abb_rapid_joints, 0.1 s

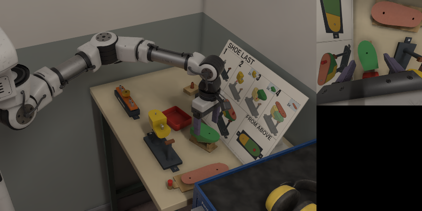R joints -18 97 92 82 -97 -90 18, 781 -231 93, 0 1 -100, -99 -14 0, 82. Torso joints 649. Base. Camera 43 -969 930, 48 65 -59, 81 -59 -1
MoveAbsJ [-17.8,97.3,91.5,81.8,-97.1,-90.0,18.2], vmax, fine, tool0;
g_MoveTo 82.1;
Set_torso [649.4];
Set_base [0.0,0.0,0.0];

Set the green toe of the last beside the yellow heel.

MoveAbsJ [-17.3,96.7,91.9,81.0,-96.9,-90.0,18.1], vmax, fine, tool0;
g_MoveTo 71.1;
Set_base [-0.2,0.0,0.0];
